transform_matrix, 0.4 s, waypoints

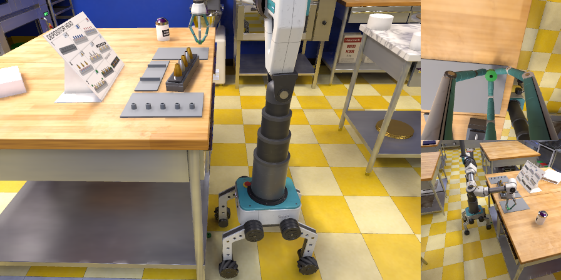R 307 -682 950, 0 0 -100, -88 48 0, 23, tips 0 -18 199, 15 9 199, -16 9 199. Base. Camera 306 1061 1438, -2 -83 -56, -100 4 -2
matrix: -0.483 -0.876 -0.002 0.307 -0.876 0.483 -0.001 -0.682 0.002 0.001 -1.000 0.950; gripper: 0.023; thumb: 0.000 -0.018 0.199; index: 0.015 0.009 0.199; middle: -0.016 0.009 0.199
base: 0.000 0.000 0.000

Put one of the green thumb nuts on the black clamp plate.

matrix: -0.431 -0.902 -0.001 0.317 -0.902 0.431 0.000 -0.627 0.001 0.001 -1.000 1.035; gripper: 0.009; thumb: 0.000 -0.005 0.195; index: -0.001 -0.001 0.193; middle: 0.000 0.000 0.193
